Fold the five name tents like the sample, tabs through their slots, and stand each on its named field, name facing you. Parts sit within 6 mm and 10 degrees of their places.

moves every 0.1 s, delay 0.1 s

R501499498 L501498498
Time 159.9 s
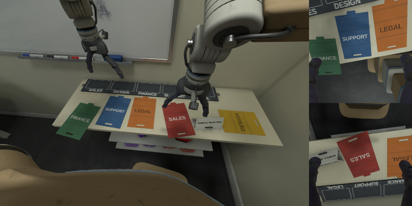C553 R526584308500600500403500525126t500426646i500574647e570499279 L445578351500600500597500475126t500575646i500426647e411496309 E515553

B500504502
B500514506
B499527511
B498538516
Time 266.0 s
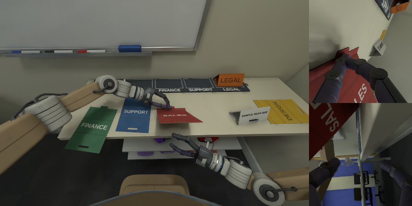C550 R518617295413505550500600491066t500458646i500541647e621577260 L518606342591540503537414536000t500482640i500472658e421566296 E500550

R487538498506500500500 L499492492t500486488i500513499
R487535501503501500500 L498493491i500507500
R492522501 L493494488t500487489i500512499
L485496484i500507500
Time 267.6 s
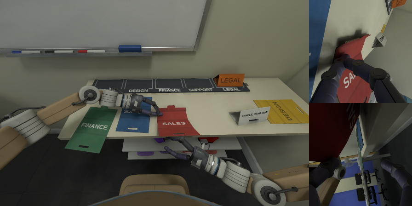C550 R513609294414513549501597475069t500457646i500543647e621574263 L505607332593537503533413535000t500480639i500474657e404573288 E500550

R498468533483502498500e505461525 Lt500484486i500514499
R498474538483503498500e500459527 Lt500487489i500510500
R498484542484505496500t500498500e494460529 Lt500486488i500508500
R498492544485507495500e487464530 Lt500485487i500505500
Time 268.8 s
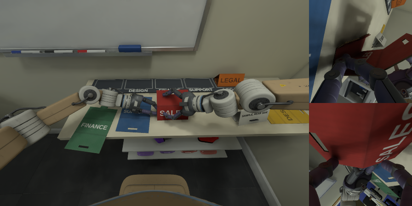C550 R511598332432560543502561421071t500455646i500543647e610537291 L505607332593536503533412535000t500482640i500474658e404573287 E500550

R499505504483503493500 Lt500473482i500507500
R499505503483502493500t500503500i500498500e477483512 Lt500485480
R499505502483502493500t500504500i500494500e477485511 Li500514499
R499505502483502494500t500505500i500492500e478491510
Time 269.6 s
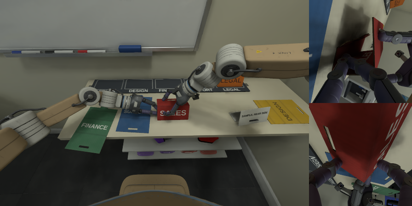C550 R511604334448585510503514401055t500462646i500534646e592526300 L505607332594535504531412535000t500483642i500475658e404574287 E500550

Rt500502500i500498500 Lt500479480
Rt500501500i500499500 Lt500481480i500506500
R500500499t500499500i500501500 Lt500485482i500506500
R500502498 Lt500478486i500510499
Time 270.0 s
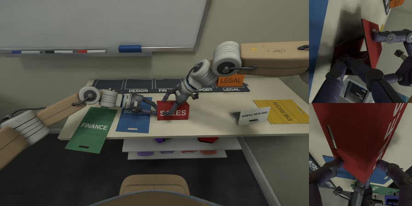C550 R511605334449586507503510401053t500464646i500533646e591526300 L505607332593535504532412535000t500481641i500473658e403573287 E500550

R500504496 Lt500475485
R500505495i500501500 Lt500481480i500505500
R500505495 Lt500479475i500507500
R500504495 Lt500481477
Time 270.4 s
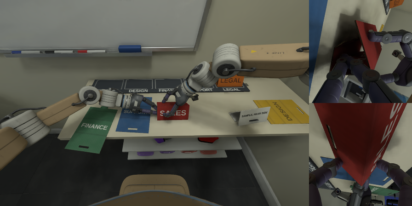C550 R511606333449586507503510401055t500463646i500534646e591527300 L506606332594535504532412535000t500481644i500471658e403573287 E500550

R500503496i500499500 Lt500483481i500505500
R500503496t500505500i500494500 Li500503500
R500504495t500507499i500491499 Li500503500
R500505495 Li500504500
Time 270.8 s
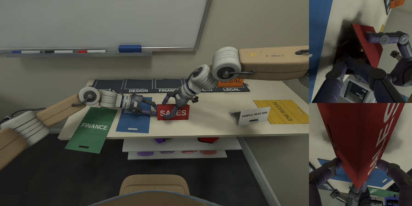C550 R511608332449586508503511401055t500462646i500533646e592528300 L505607332594535504532412535000t500482641i500475658e403574287 E500550

R501506494i500495499 Lt500479479i500504500
Ri500497500 Lt500481482
Lt500480480
L502503499t500481481
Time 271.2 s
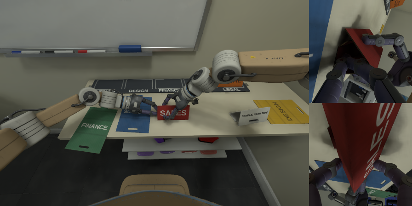C550 R511609331449585508503511401050t500463646i500529645e592529300 L505607332594535504531412535000t500482641i500475658e403574287 E500550

hold
L501502499
L494497499t500478478
L485491498t500481480i500504500
R500503498 L475485497t500479479i500505500
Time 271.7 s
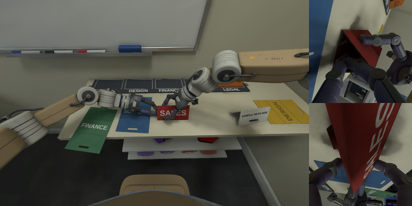C550 R511609331448585507503510401048t500464645i500529646e592529300 L503606331593536504532412535000t500481640i500471658e402573286 E500550

L468479498t500485486i500514499
R500499502496500499500 L463470498t500486487
R500496506493501498500 L464462498501501501500t500489489
R501495512494507499500t500506500i500493499 L476470500507502506500
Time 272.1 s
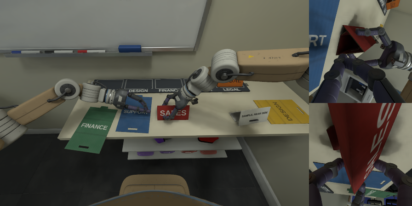C550 R511609331449586504503506400047t500466645i500530646e591529300 L489596331593538504534413535000t500479639i500469658e392568284 E500550

R502497515498514500500i500492499 L494486502515503511500t500489489
R503498516500518500500t500505500i500492499 L503493502519504514500
R504498517500519500500t500505500 L504494502520504515500t500488490
R504499516500519500500t500506499 L502494502519503515500t500487489
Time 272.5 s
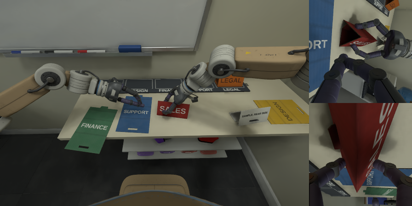C550 R512609338451587511482502402043t500468646i500528646e589529300 L485590332586551510549414514000t500480639i500470658e387559284 E500550

R504499516501519500500i500492499 L502494503519503515500t500488490
R504499516501519500500t500504499i500494499 L503495502520503515500t500487489i500513498
R504499514500518500500t500503499i500496499 L503495502520503514500
R503499509500512500500t500501500i500498500 L502495502520503515500t500489491
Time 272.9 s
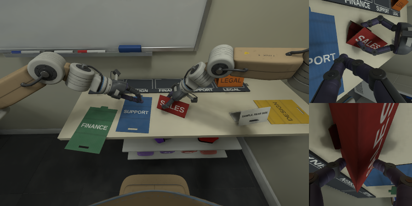C550 R513609346456587524455502411043t500469646i500528646e589531301 L486589334573564524567427487000t500479639i500470658e389553288 E500550

R501497503t500499500i500501500 L502495502520503515500t500489490
R501486500501501500500t500497500i500503500 L503495502520503515500t500490491i500513499
R502473498t500495500i500505500 L503495501518503514500t500489490
R509467498t500486500i500516500e506477495 L502496500512502509500t500490490
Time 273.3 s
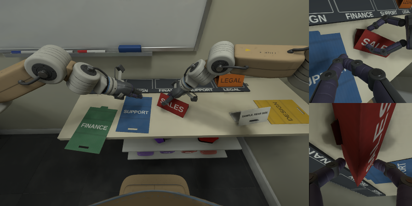C550 R514605348458587528448502414047t500466646i500530647e588530301 L486587336560569540580451465000t500478639i500470657e392547292 E500550

R518468499t500479500i500524500e511478493 Lt500489490i500513500
R530476500 Lt500490490
R539485499500499499500 L500498499500500500500t500489490
R537493496503491496500 Lt500490491
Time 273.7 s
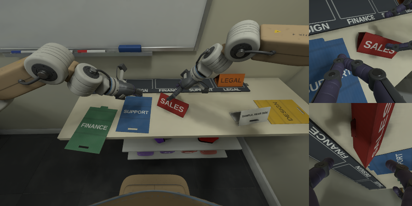C550 R524593348458586528448503414090t500446646i500552647e595521297 L486587336557569544582458461000t500479639i500467658e395545294 E500550

R526496494508481492500 Lt500487489i500515498
R519498493510476490500 L500499499t500491492
R518498493510475490500 Lt500489491
R519498492510476490500 Lt500489491i500513498
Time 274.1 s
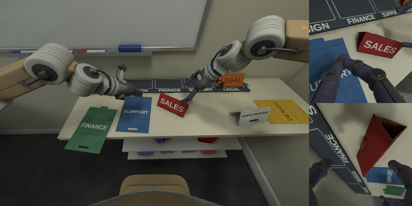C550 R535592346461588527475518405093t500445646i500555647e604518293 L486587336557569544582458461000t500479639i500470657e394545293 E500550

R519498492510476490500 Lt500490492
R520498492510475489500 Lt500490491i500514498
R519498493510476490500e507491492 Lt500491492i500513499
R518498493510476490500 Lt500490490i500516498
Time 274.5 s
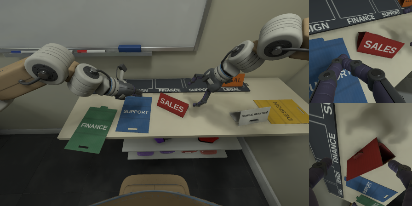C550 R544592343464590527515534407093t500445646i500555647e608516289 L486587336557569544582458461000t500477638i500470657e394546293 E500550

R518498492510476490500 Lt500490491i500513500
R518498492510476490500 Lt500490490i500516499
R519498492510476490500 Lt500492492i500514499
R519498492510476490500 Lt500490491
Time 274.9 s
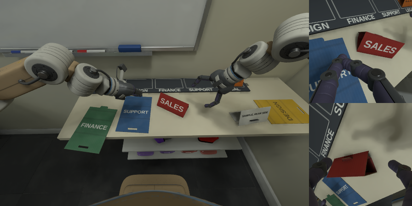C550 R552591340467590528551542425093t500445646i500555647e613512284 L486587336557569544582458461000t500477638i500469657e394545294 E500550

R519498492511475490500
R519498492511476490500 Lt500491492
R519498492510476490500 Lt500489492
R519498492510475489500 Lt500490492i500514498
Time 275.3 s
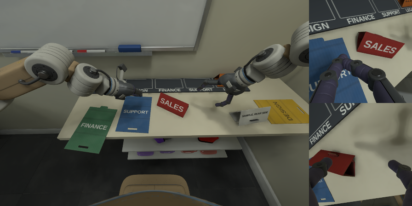C550 R561591337470590532580542457093t500445646i500555647e619512279 L486587336557569544582458461000t500477638i500469657e394545294 E500550

R519499492510476490500 Lt500492494
R518498492510476490500 Lt500491492i500515498
R519498492510475490500 Lt500492493i500517498
R518498492510476490500 Lt500490491i500514499
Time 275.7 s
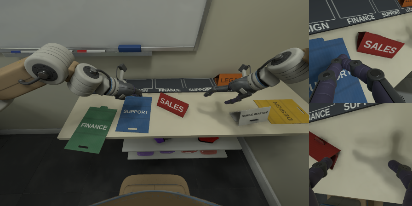C550 R569591334471589535595532495093t500445646i500555647e625513272 L486587336557569544582458461000t500476638i500469657e394545294 E500550

R519498492510476490500 L502499499501500501500i500517498
R519498492511476490500 L519502499507501505500t500492492i500514499
R519498493511476490500e513515484 L539505499513502510500t500492492i500517499
R519499493510476490500e512515484 L549506498516502512500t500491491i500514500
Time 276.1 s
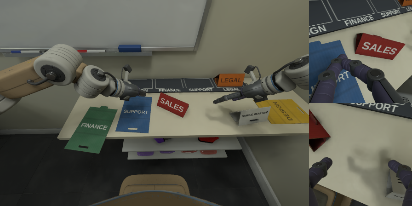C550 R578590331471588539593515534093t500445646i500555647e631516264 L492588336554569548583465457000t500476638i500469657e398545296 E500550

R518499492509477490500 L550506498517502512500t500492493i500516499
R511498494506485493500 L550507498518503513500i500514499
L547506498517503512500t500490491
L530503498512501508500t500490491i500514498
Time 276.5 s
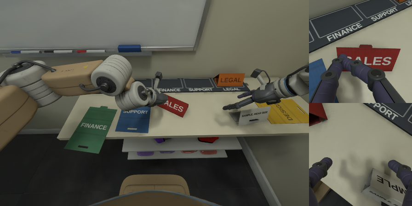C550 R584590329471587540581500559093t500445646i500555647e635521257 L513591337544564562585492448000t500477638i500469657e425543303 E500550

R498498499500500500500 L510500498t500490492
R498498499 Li500514498
Li500516497
Lt500492493i500514498
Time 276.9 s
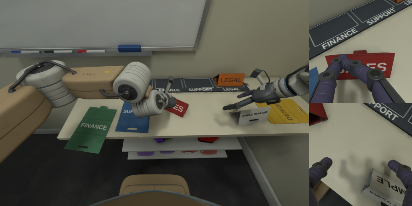C550 R583590329471587540581500559093t500445646i500555647e635521257 L518592337541562567585500448000t500476638i500469657e436543302 E500550

Li500518498
Lt500491492i500517498
L498499499
Lt500493493i500513500
Lt500493492
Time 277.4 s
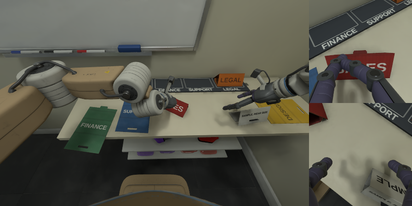C550 R583590329471587540581500559093t500445646i500555647e635521257 L518592337541562567585500448000t500475637i500469656e436543302 E500550

Lt500492491i500516499
Lt500493493i500515499
Lt500498497i500506500
Lt500517509i500484499
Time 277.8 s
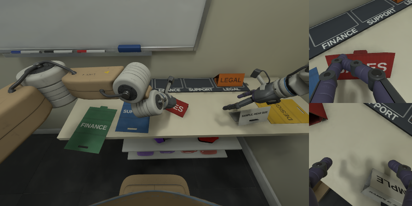C550 R583590329471587540581500559093t500445646i500555647e635521257 L518592337541562567585500448000t500477637i500469657e436543302 E500550

Lt500550518i500453489
Lt500582513i500437477
Lt500596490i500447475
Lt500575475i500467479
